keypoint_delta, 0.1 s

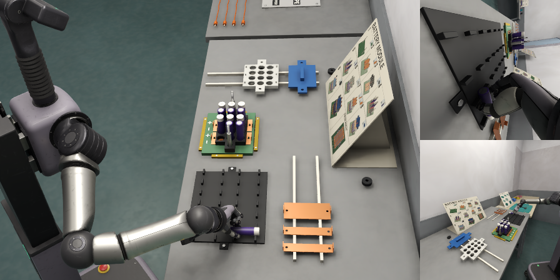R -41 1243 1002, 49 87 -5, 10 0 99, 11, tips 13 22 104, 13 56 106, 5 36 62, -8 34 55. Base. Camera 1263, -6 67 74, 100 9 0

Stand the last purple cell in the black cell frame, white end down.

R500500500500500505499500495t500503500i500495500m500500498r500500498 B500500500
